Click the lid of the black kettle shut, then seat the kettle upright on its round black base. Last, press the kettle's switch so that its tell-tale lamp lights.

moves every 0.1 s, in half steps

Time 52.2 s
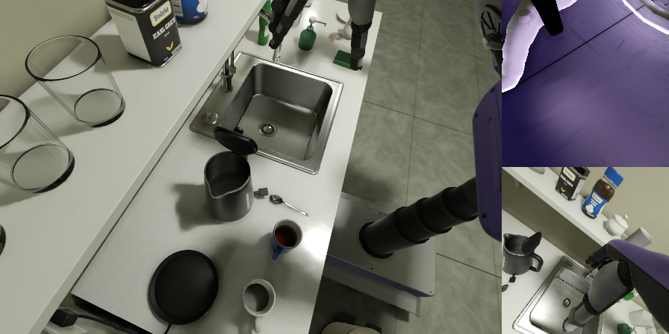C562 R546594383500600500407500537168t526482716i537682718m507683719r478684713l451681680e637541475 L517569226500600500593500463168t526519716i537318718m507317719r478316713l451319680e583527310

R503498499t500501500i500499500m500499500r500499500 L503498499
R501520487491502504500t500509501i500491501m500491500r500491500l500494504
R499552468479506508500t500506502i500496501m500496500r500493500l500495503
R495574459469510511500t500515504i500492502m500493500r500491500l500493504
R488574459466510512500t500505500i500496500m500495500l500499501
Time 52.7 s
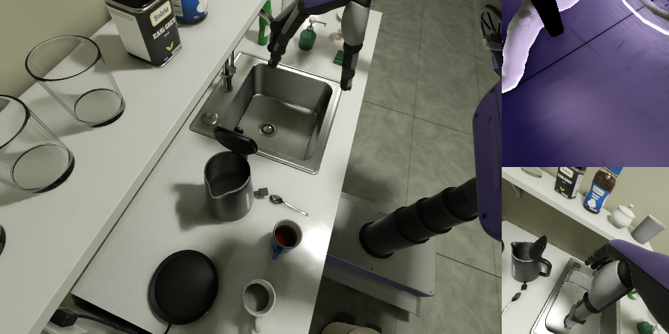C562 R544605376493599484409500542157t526492719i537674720m507676719r478674713l451674684e636549479 L517569226500600500593500463168t526519716i537318718m507317719r478316713l451319680e583527310

R480564461464508513500t500501499i500496500m500495500l500498501
R470556465465508514500i500499499m500497500l500499501
R461550468465508514500
R452544472465506514500m500499500
R441536477466506516500t500501499 L504500498
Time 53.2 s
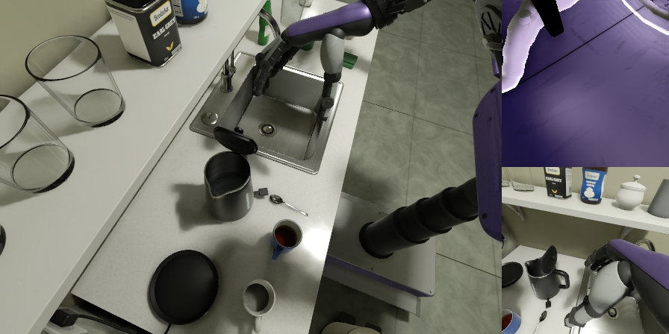C562 R532619365479588456412503547155t526490718i537671720m507672719r478672713l451671685e633569487 L517569226500600500593500463168t526519716i537318718m507317719r478316713l451319680e583527310

R434528482467506519500t500508502i500495501m500497500
R424522485466506521500t500502500i500499500m500499500
R415516489466506521500i500501500
R407510493466508521500m500501500
R403504496467508522500m500501500
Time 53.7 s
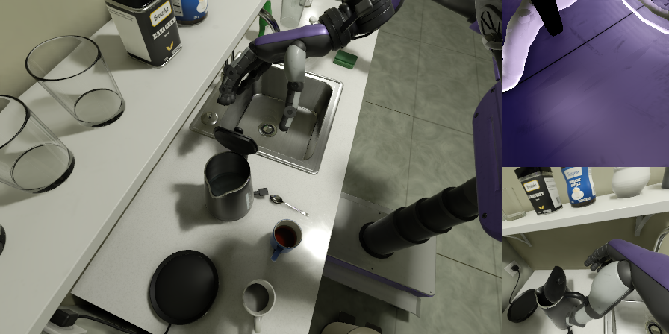C562 R508622360465567434413503549152t526493718i537671720m507670719r478672713l451671685e631591491 L517569226500600500593500463168t526519716i537318718m507317719r478316713l451319680e583527310

R428498497477506518500
R469496500488506511500
hold
hold
R498496496
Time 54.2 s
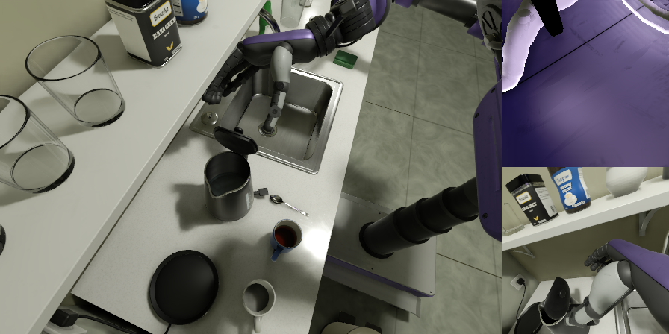C562 R501621360460559430414501551152t526493718i537671720m507671719r478672713l451671685e630600491 L518569225500600500593500463168t526519716i537318718m507317719r478316713l451319680e583527310

R474494477499502502500
R454490457499504502500
R455492441e452496434
R464494437502506501500
R472500440503508499500
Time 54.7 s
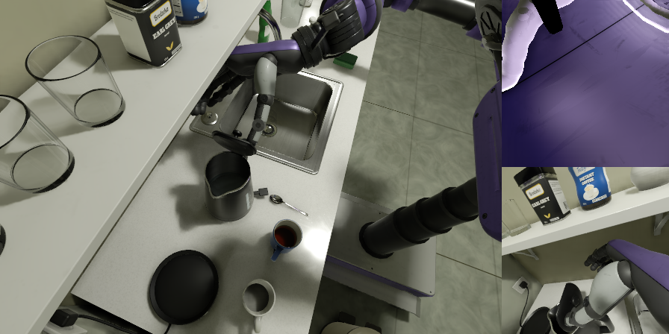C562 R490621347458559431415502553152t526493718i537671720m507671719r478672713l451671685e621598479 L517569225500600500593500463168t526519716i537318718m507317719r478316713l451319680e583527310

R476510440505510496500
R476520440506510494500
R477526443506512494500
R479532451506512494500
R484536462504510493500
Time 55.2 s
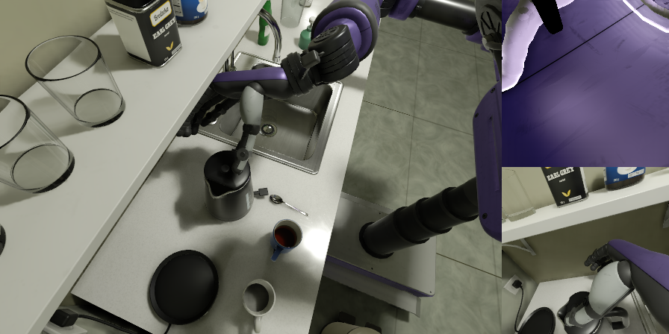C562 R483628334457566438420505560152t526493718i537671720m507671719r478672713l451671685e611596459 L517569225500600500593500463168t526519716i537318718m507317719r478316713l451319680e583527310

R492538476502506497500
R498538489
R501536498502500501500
R502530501
R503522499
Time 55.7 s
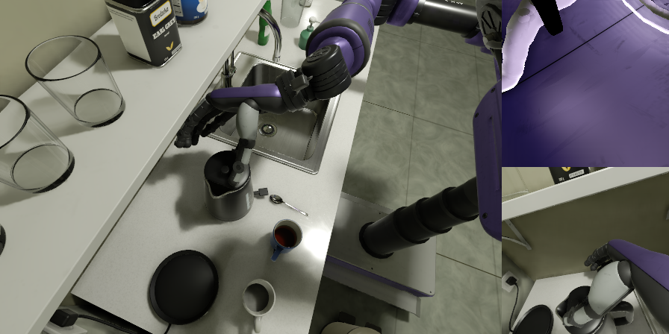C562 R482637332457566439421506561154t532491717i537671720m507671719r478672713l451671685e609599455 L518569226500600500593500463168t526519716i537318718m507317719r478316713l451319680e583527310

Rt494502500
Rt492503500
Rt490503500
R504502498t489504501
R512474507500500507500t488504501
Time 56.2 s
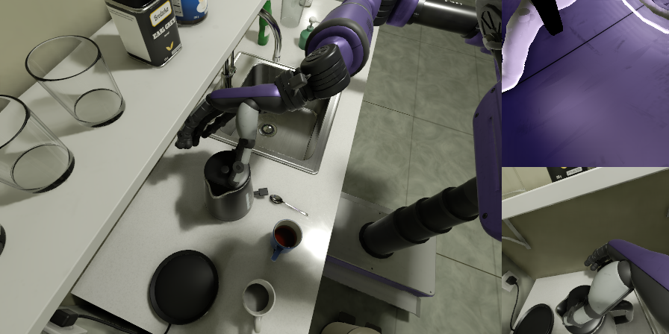C562 R483637332458566438421508561153t530492718i537671720m507671719r478672713l451671685e609600455 L517569225500600500593500463168t526519716i537318718m507317719r478316713l451319680e583527310

R525448520496496510500t488504500
R552462538490488515500t495501500
R574498547485480519500t504498500
R583540545483476520500t505498500
R575552538484476518500t505499500
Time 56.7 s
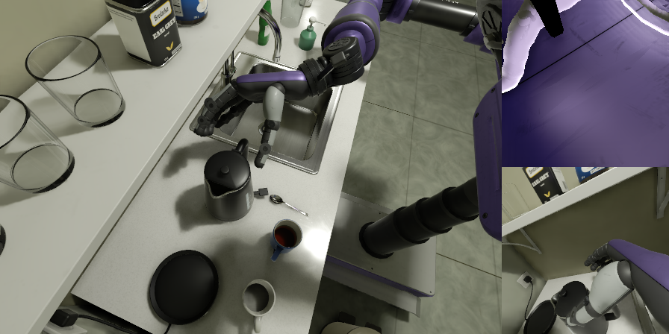C562 R498634341457553427414500551152t525493718i537671720m507671719r478672713l451671685e620609477 L517569226500600501593500463168t526519716i537318718m507317719r478316713l451319680e583526310

R548538518488484511500
R519514503
hold
R502498497500498496500 L502500497
hold
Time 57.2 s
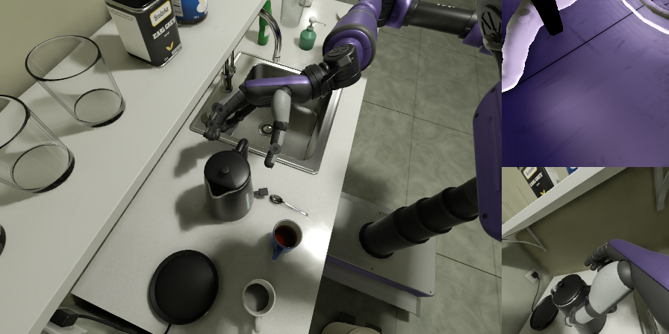C562 R502637342459548422411499546152t526493718i537671720m507671719r478672713l451671685e627619485 L517569226500600501593500463168t526519716i537318718m507317719r478316713l451319680e583527310

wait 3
R504498498
hold
R504498498
hold
R504498498
hold
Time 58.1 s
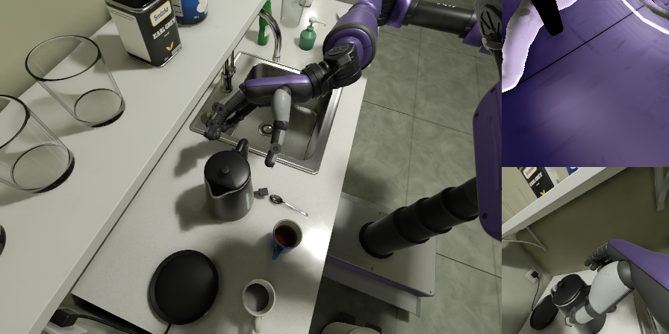C562 R502637342460548422411499546152t526493718i537671720m507671719r478672713l451671685e627618485 L517569226500600500593500463168t526519716i537318718m507317719r478316713l451319680e583527310

R499508487
R489526469
R482540453501498498500
R480542449
R483536456
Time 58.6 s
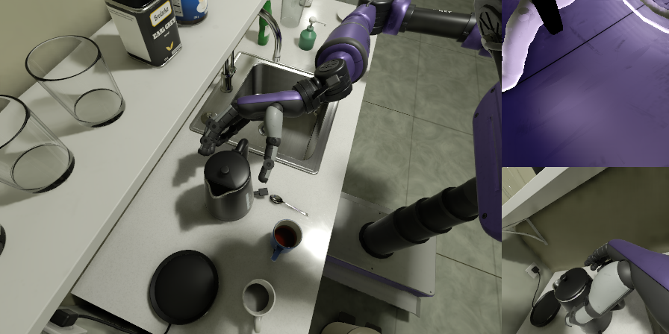C562 R498646333462549422410500544152t526493718i537671720m507671719r478672713l451671685e623622478 L517569226500600500593500463168t526519716i537318718m507317719r478316713l451319680e583527310

R489532462
R490526468
R488524471
R492518476
R498508489
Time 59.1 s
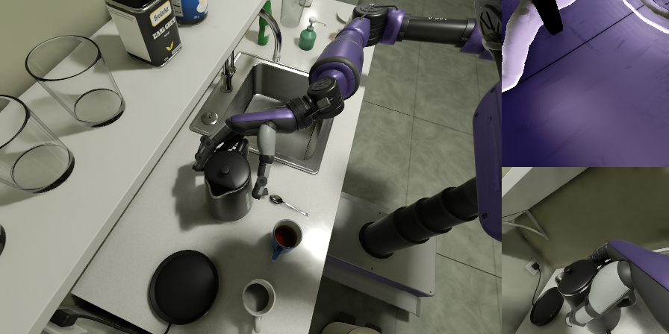C562 R494652326461549422410500545152t526493718i537671720m507671719r478672713l451671685e619628469 L517569226500600500593500463168t526519716i537318718m507317719r478316713l451319680e583527310

hold
hold
hold
Rt501507500i500493500m500492500r500492500l500493503
R502498497t501510500i500489500m500488500r500488500l500490504
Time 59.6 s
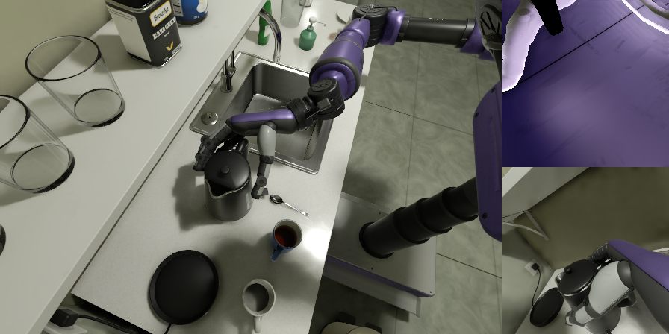C562 R495652326461549422411500545144t526497718i537667720m507667719r478668713l452666687e619629469 L517569226500600500593500463168t526519716i537318718m507317719r478316713l451319680e583527310

Rt500510500i500489500m500488500r500488500l500489504
Rt500510500i500490500m500488500r500488500l500488502
Rt500510500i500489500m500488500r500488500l500495500
Rt500509500i500490500m500501500r500488500
Rt500498500i500501500m500500499r500501500l500501500
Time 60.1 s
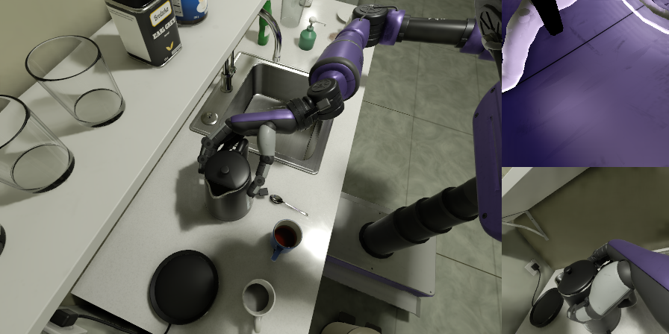C562 R494652326461549422411500545122t527506718i537652720m507657719r478653713l452652691e619628469 L517569226500600500593500463168t526519716i537318718m507317719r478316713l451319680e583527310

Rt500509500i500499500m500497499r500499500l500503500
Rt500520500i500493500m500493499r500498500
Rt501529500i500487500m500491500
Rr500496500
Rt501529499i500485500m500488500l500498500
hold
R503498499500500500500
Rm500489499
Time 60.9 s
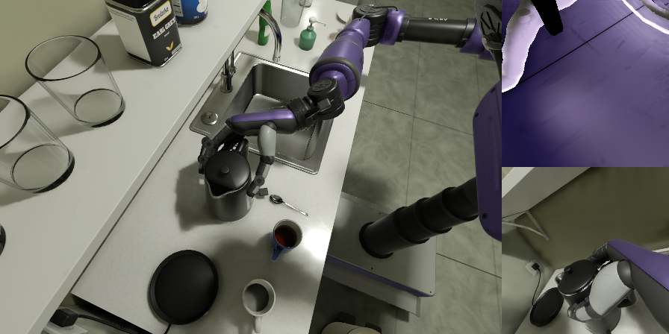C562 R495652326461549422411499545119t527509718i537652720m507656719r478654713l452653691e619628469 L517569226500600500593500463168t526519716i537318718m507317719r478316713l451319680e583527310

R503484499
R503456499
R500430493e485452493
R497416482500496500500
R490428460502494501500
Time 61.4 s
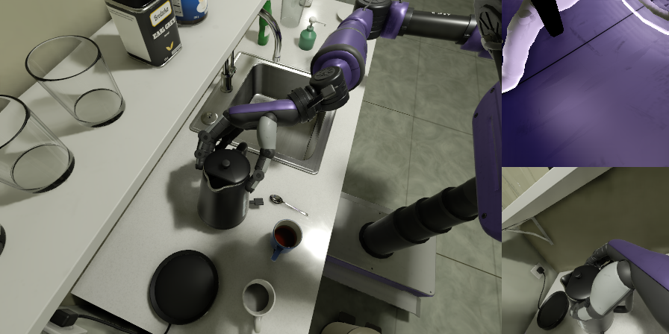C562 R493640323462549421410500544112t522514718i537650720m506655719r478652713l452653691e617621468 L517569226500600500593500463168t526519716i537318718m507317719r478316713l451319680e583527310

R474458432502492501500t506527498i500484499m501488499r501496500l500497500
R463486413500492500500t505526498i499485499m501486499r501495500l500495500
R460490406498492503500
R463490405498492503500e468498411
R466490408498494503500e468468409
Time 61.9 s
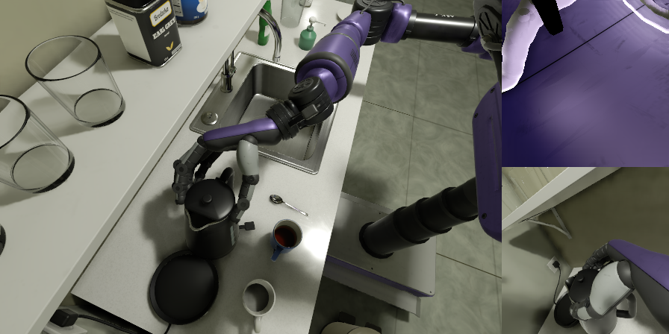C562 R483639299472550418405501533109t523514718i536646720m507652719r478652713l452648691e607613449 L517569226500600500593500463168t526519716i537318718m507317719r478316713l451319680e583527310

R462490410497496505500e472462406
R461494409498496503500t504528498
R462502407501496503500
R461508404501496503500t501530498i500489499m500490500
R461510404499496502500t500529498r500496500e489526372
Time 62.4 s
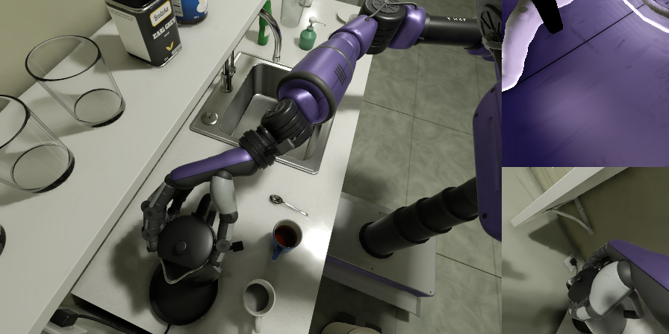C562 R473637274481550416402500522109t527513718i536645719m507651719r478652713l452648691e601602423 L517569226499600500593501463168t526519716i537318718m507317719r478316713l451319680e583527310

R462510403497496501500
R473510426497500501500
R488506466t498528498r500496500
R497504498
R499502509
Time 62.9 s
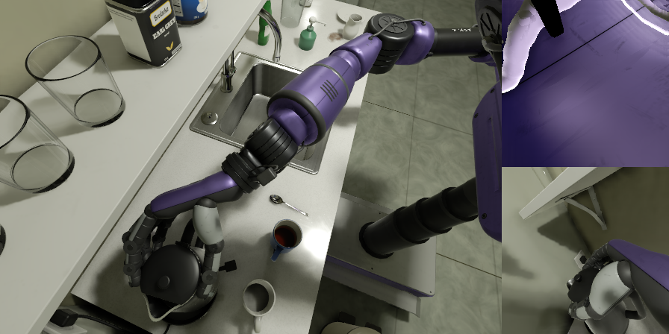C562 R468638262484550415402501520109t528514718i536645719m507651719r478652713l452648691e601602403 L517569226500600501593500463168t526519716i537318718m507317719r478316713l451319680e583527310

Rt496527498
R510494499500498500500
R510494499
hold
hold
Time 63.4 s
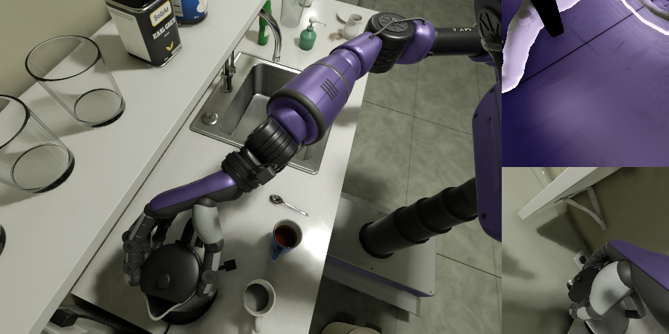C562 R468637262484550415402502519109t526514718i536645719m507652719r478653713l452648691e601602403 L517569226500600500593500463168t526519716i537318718m507317719r478316713l451319680e583527310

R509494501500500500500t496527498i501489500m501490499
hold
hold
hold
hold
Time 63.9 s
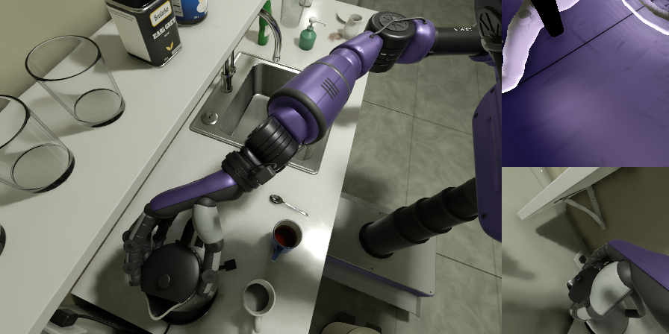C562 R468637262485551415402503520109t524514718i536645720m507652719r478653713l452648691e601601403 L517569226500600500593500463168t526519716i537318718m507317719r478316713l451319680e583527310

R507500500t499513500i500495500m500495500r500498500
Rt501500500i500499500m500499500r500499500
Rt500498500i500501500m500501500r500502500l500502500
Rt499498500i500503500m500503500r500503500l500503500
Rt499497500i500504500m500504500r500505500l500504500
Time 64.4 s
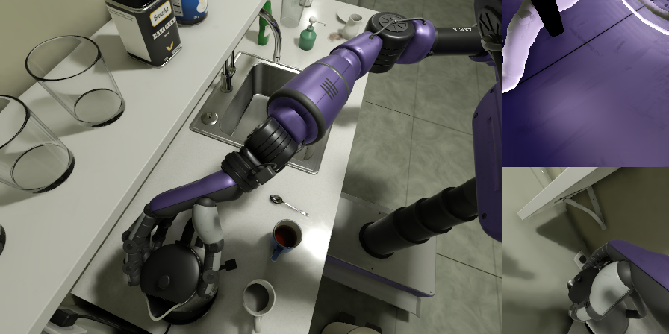C562 R468637262485550415402503519114t525511718i536648720m507654719r478656713l452650691e601601403 L517569226500600500593500463168t526519716i537318718m507317719r478316713l451319680e583527310

Rt500493500i500511500m500508500r500508500l501506500
Rt501486500i500519500m500515500r500515500l501513497
Rm500511500r500511500l500512497
Rr500505500l499510497
Rt501498500i501502500r500499500l499507497
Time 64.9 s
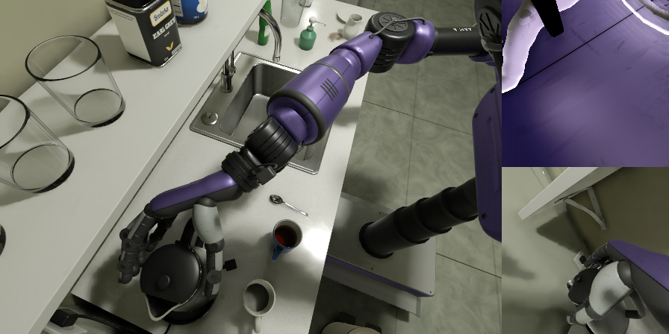C562 R468637262484550415402502519145t525496718i536667720m507668719r478669713l452666687e601601403 L517569226500600500593500463168t526519716i537318718m507317719r478316713l451319680e583527310

hold
hold
hold
hold
R506508502501504503500
R502526504498506506500
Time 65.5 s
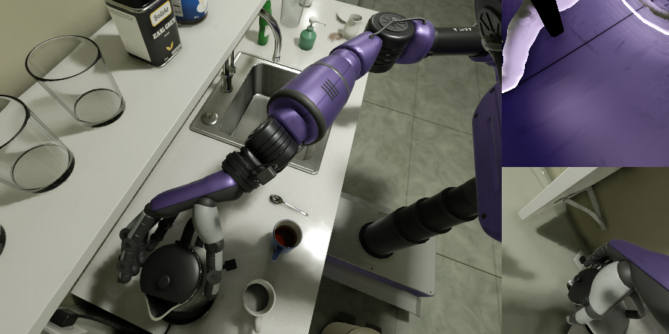C562 R468638262483550415402502520145t526496718i537668720m507668719r478668713l453665688e601602404 L517569226500600500593500463168t526519716i537318718m507317719r478316713l451319680e583527310

R503536507498506503500
R505536508497506501500
R507530507
R511528505500504500500
R508528505500504500500
